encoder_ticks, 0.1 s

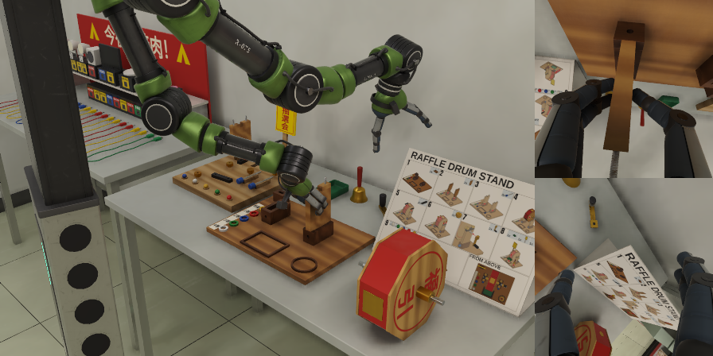R joints -11 44 54 16 -106 25, 745 -63 320, 46 8 -88, 87 -26 43, 126, tips 0 -75 146, 12 74 147, -12 74 147. L joints -41 13 63 -45 -96 -16, 527 16 124, 57 10 -82, -26 96 -6, 17, tips 0 17 144, 12 -17 147, -12 -17 147. Torso joints 842. Base. Camera -217 -1250 905, 39 82 -43, 90 -44 -3
1921,2548,2662,2228,838,2331,126,0,-75,146,12,74,147,-12,74,147,1578,2198,2770,1537,961,1864,17,0,17,144,12,-17,147,-12,-17,147,842,0,0,2048

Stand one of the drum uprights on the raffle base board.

1920,2546,2667,2228,835,2332,126,0,-75,146,12,74,147,-12,74,147,1541,2142,2894,1537,895,1833,35,0,30,145,12,-29,147,-12,-29,147,842,0,0,2048
